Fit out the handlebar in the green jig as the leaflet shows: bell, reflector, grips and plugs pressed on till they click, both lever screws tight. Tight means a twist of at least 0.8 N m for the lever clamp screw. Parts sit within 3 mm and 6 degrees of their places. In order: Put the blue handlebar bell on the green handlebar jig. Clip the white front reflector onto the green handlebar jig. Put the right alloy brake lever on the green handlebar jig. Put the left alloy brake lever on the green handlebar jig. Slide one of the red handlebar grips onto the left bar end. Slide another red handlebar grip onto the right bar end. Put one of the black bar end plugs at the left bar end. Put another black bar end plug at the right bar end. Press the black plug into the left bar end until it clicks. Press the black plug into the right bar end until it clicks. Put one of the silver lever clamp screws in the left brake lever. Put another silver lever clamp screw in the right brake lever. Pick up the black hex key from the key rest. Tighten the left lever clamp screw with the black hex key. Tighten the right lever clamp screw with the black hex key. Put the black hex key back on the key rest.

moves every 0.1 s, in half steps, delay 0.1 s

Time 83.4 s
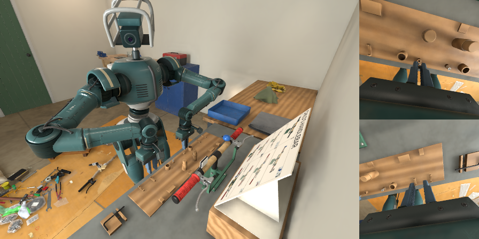C530 R470634375500600500435500424022e400573347 L506649434500600499435499424008e556577487

R532506555e558520501 L559438501
R534506560e565518503 L578438499
R532506561e563520506 L587440500
R533506558e565520509 L590440498
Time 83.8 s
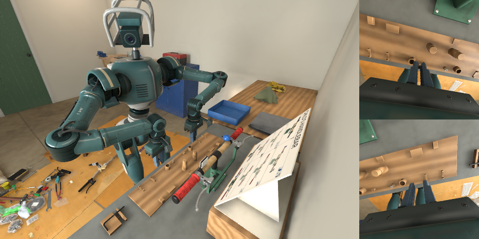C530 R477635387500600500435500424022e412576347 L519636433500600500435499424008e560568494

R533506558 L589440499
R533506558 L589442499
R531506559 L592442498
R533506558 L592446491
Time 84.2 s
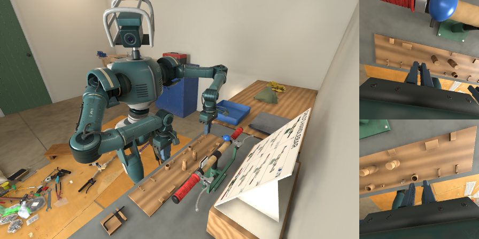C530 R484636400500600500435500424022e426580349 L538624433499600499435499424008e561561504

R533508558 L592452479
R532512555 L591468462
R528518550 L587482447
R518528534 L578496437e492494433
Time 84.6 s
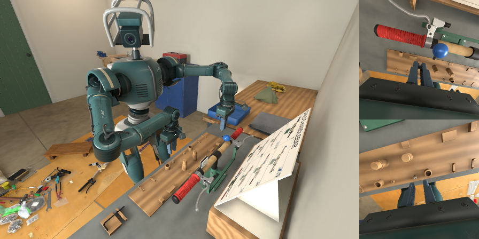C530 R490638411500600500435500424022e439585355 L557615427499600500435499424008e561557504

R508534518 L566506433
R502530506 L538516445
R501522502 L513522459
R500512500 L501516478
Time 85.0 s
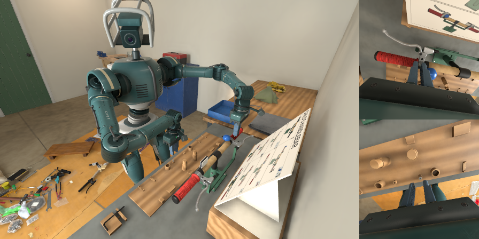C530 R492645415500600500435500424022e443589358 L569616415499600500435499424008e559557491

hold
hold
hold
R498514501
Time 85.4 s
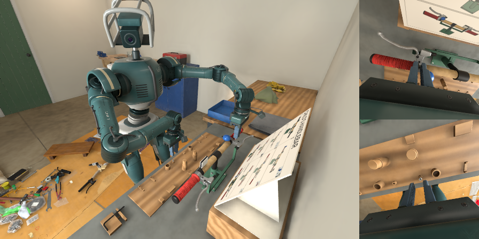C530 R492646415500600500435500424022e443589358 L569618414500600499435499424008e559558488

R498530501
R496542499
R497544499
R497540499
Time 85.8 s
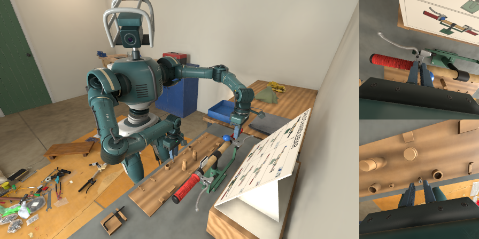C530 R492652415500600500435500424022e442592359 L569618414500600499435499424008e559558488

R497532499
R497518499
hold
R500500500
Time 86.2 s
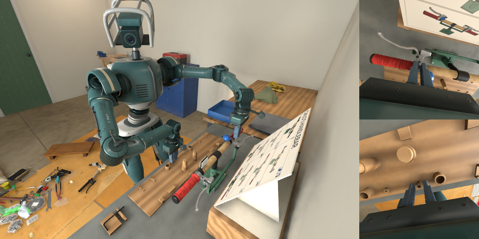C530 R491658415500600500435500424022e440595360 L569618413500600499435499424008e559558488

R501500502500500500478
hold
R500500500
hold
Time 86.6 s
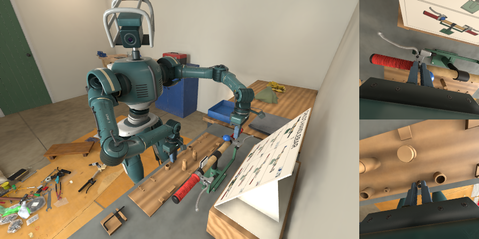C530 R491658415500600500435500424009e440595360 L569618414500600499435499424008e559558488

hold
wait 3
R500478500e504484494
R501456497
R502444493
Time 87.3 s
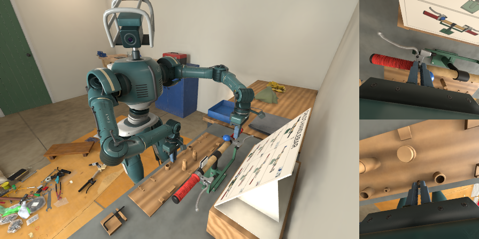C530 R491656415500600500435500424008e441594360 L569618413500600499435499424008e559558488

R503442484 L500502500
R508440461
R511440441
R514438423
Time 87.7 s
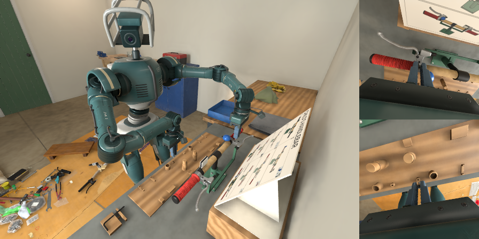C530 R492644411500600500435500424008e440587356 L569618414500600499435499424008e559558488

R515440414
R517442414
R516442412
R516442412
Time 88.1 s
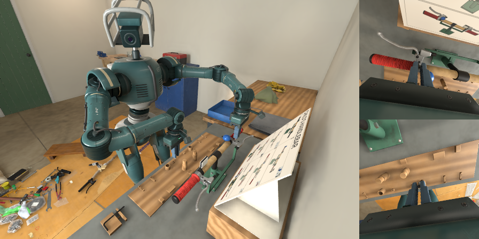C530 R495631394500600500435500424008e433578351 L569618413500600499435499424008e559558488

R519444413
R527448412
R537454411
R552468417
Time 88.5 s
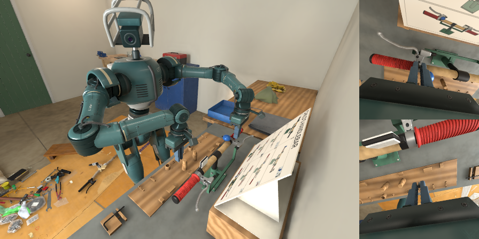C530 R499619375500600500435501424008e429571348 L569618413500600499435499424008e559558488

R567482424
R577496435
R577506446
R560516471
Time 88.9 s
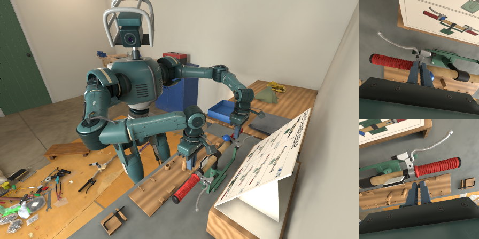C530 R512614359500600501435501424008e438568350 L569618413500600499435499424008e559558488

R540520495
R520516504
hold
R502502499500500500500
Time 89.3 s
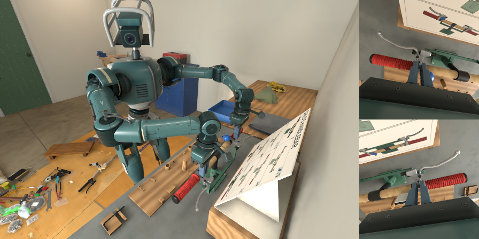C530 R521617356500600500435500424008e446568354 L569618414500600499435499424008e559558488

hold
hold
hold
R499504504499500498500 L500504500501500497500
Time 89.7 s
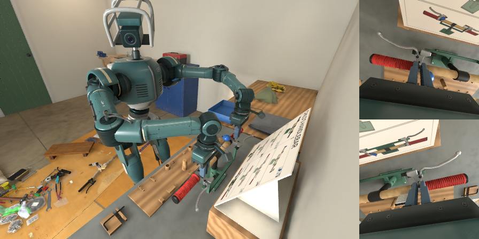C530 R522617356500600500435500424008e446568354 L569618413500600499435499424008e559558488

R500506506500500494500 L499508498500500494500
R500508506 L497512499500500494500
R499508503 L500510500
R501510502 L500510500
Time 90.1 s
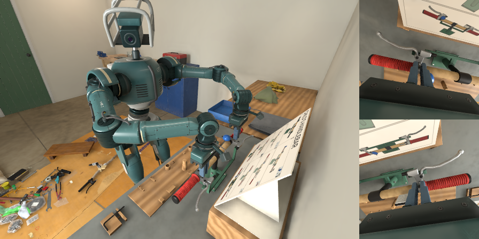C530 R521618357503600500435502424008e445569354 L568620413503600500435502424008e558558488

R500512500 L500510500
R500510500 L500510500
R500510500 L500510500
R500508500 L500510500
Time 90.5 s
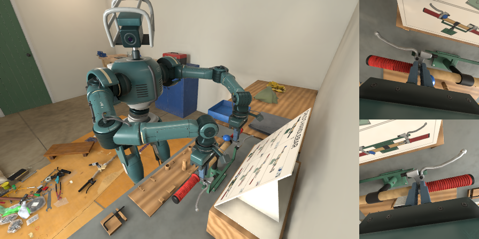C530 R522621357503600500436502424008e445570354 L569622413503600500435502424008e558559488

R500510500 L500510500
R500508500 L500506500
hold
hold
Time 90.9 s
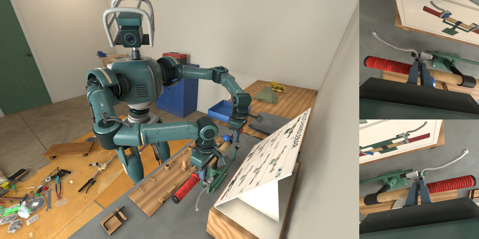C530 R522622356503600500435502424008e445571354 L569623413503600499435502424008e558560488

R500500500
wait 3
R500500500500500500510 L500502500500500500510
R500500500500500500509 L500502500500500500509
L500502500
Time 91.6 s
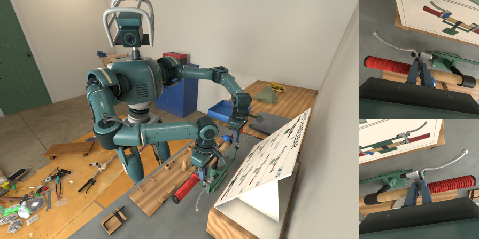C530 R522622357503600500436502424017e445571354 L568623413503600499435501424015e558560488

hold
R500494500 L500494500
R501478502 L501478502
R495466504499502498500 L498462501500502500504
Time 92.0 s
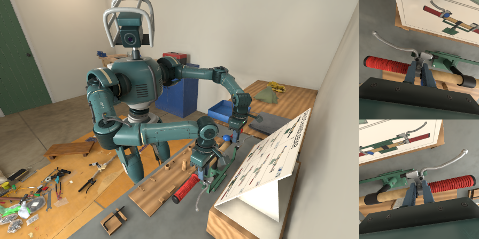C530 R522621357503600500435502424017e445570354 L568623413503600500435502424017e558560488

R485460505501508496497 L491454499499506504500
R468464507502516493500 L482454498499512511500
R451470511505524490500 L473454495497520516500
R439478515506530487500 L464456493496526520500
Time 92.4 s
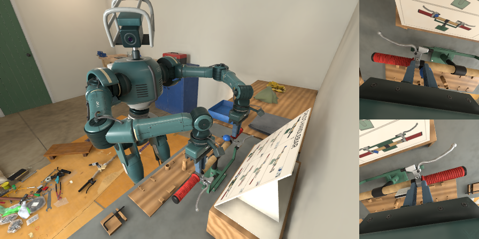C530 R517613358507600500430505429014e441568351 L566613413498600499431498428021e559556489

R437484513506534485500 L459460493497530522500
R440494510506536485500 L458466489497530522500
R447506506506536485500 L456476488497530522500
R453520504506534485500 L455486486497530522500
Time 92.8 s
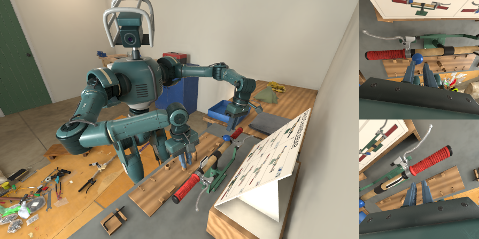C530 R504611360518598501416516449014e423569346 L557605411482598498418484445021e558555487

R458530500506534485500 L454496482497528522500
R461538497506534485500 L453504480498528524500
R463546496506534485500 L450508479498530524500
R465548495506534485500 L450508479495530523500
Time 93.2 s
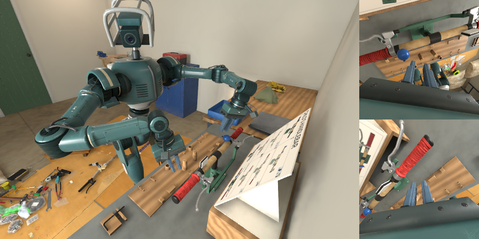C530 R495617360529596499408527472014e408572346 L548604408466594502412469463021e556557482

R465548495506534485500 L450510479495528523500
R466546493506534485500 L452508478497528522500
R464548493506534485500 L452510478497530522500
R464548493506534485500 L450508479497530522500
